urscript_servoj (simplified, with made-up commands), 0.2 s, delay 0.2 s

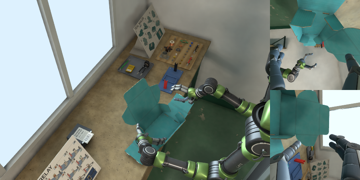R joints -1 -16 126 6 -78 -9, 536 -176 1031, 93 19 -31, 30 5 95, 77, tips 0 -48 146, 12 47 147, -12 46 147. L joints 13 4 92 65 -64 170, 554 118 979, 2 -85 -52, 99 -5 12, 126, tips 0 89 137, 12 -88 138, -12 -88 138. Torso joints 717. Base. Camera 249 864 2243, 32 -58 -75, -88 -48 0
right: servoj([-0.0238, -0.2811, 2.1935, 0.0994, -1.3588, -0.1647])
right: rq_move(99)
right: set_thumb([0.000, -0.048, 0.146])
right: set_index([0.012, 0.047, 0.147])
right: set_middle([-0.012, 0.046, 0.147])
left: servoj([0.2250, 0.0693, 1.6140, 1.1385, -1.1090, 2.9755])
left: rq_move(0)
left: set_thumb([0.000, 0.089, 0.137])
left: set_index([0.012, -0.088, 0.138])
left: set_middle([-0.012, -0.088, 0.138])
set_torso([0.717])
set_base([0.000, 0.000, 0.0000])

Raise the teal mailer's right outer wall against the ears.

right: servoj([-0.0643, -0.4289, 2.2092, 0.1073, -1.2282, -0.1865])
right: set_index([0.012, 0.046, 0.147])
right: set_middle([-0.012, 0.046, 0.146])
left: servoj([0.2254, 0.0676, 1.6180, 1.1381, -1.1099, 2.9771])
left: set_thumb([0.000, 0.089, 0.136])
left: set_middle([-0.012, -0.088, 0.137])
set_base([0.000, 0.000, -0.0001])
